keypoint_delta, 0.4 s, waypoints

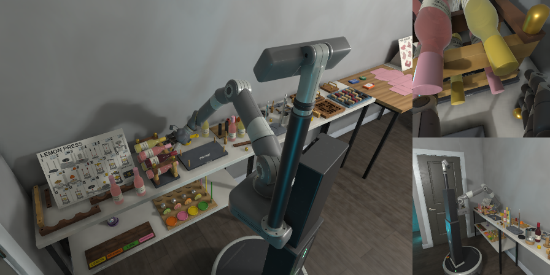R -251 1046 1200, -70 65 -29, -27 13 95, 152, tips 0 -92 176, 30 90 178, 0 90 178, -30 91 178. Base. Camera 1906, -1 62 79, 100 1 0

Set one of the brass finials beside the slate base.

R504495510t500504500i500496500m500496500r500496500
